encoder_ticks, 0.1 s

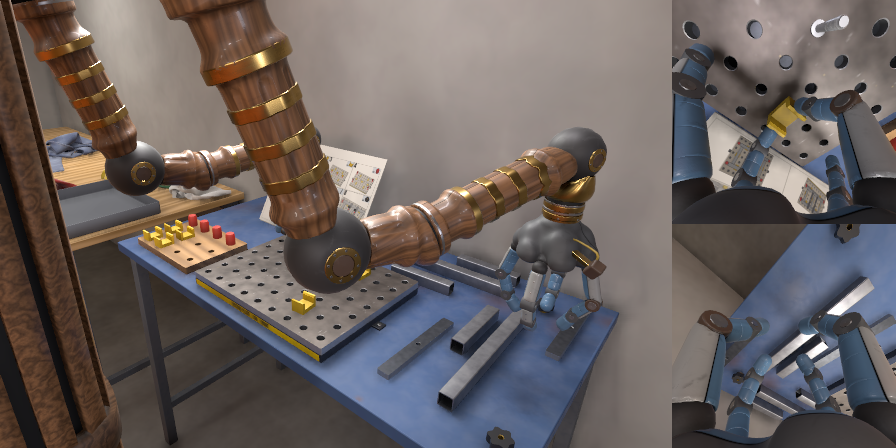R joints 36 13 -11 94 3 -108 -114, 574 -488 1005, 0 0 -100, 0 100 0, 59, tips 0 -40 179, 39 0 179, 0 40 179, -40 0 179. L joints -15 12 6 85 -2 -96 8, 623 148 921, 0 1 -100, -100 1 0, 40, tips 0 32 179, 116 0 177, 0 -28 178, -115 0 177. Torso joints 652. Base. Camera -163 -663 1454, 69 61 -39, 67 -74 1
2455,2201,1924,3123,2079,824,747,59,0,-40,179,39,0,179,0,40,179,-40,0,179,1877,2182,2120,3011,2030,953,2138,40,0,32,179,116,0,177,0,-28,178,-115,0,177,652,0,0,2048

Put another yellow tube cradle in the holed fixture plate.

2455,2201,1924,3123,2079,824,747,60,0,-40,179,40,0,179,0,40,179,-40,0,179,1878,2182,2121,3007,2031,959,2137,25,0,26,176,116,0,177,0,-19,174,-115,0,177,652,0,0,2048
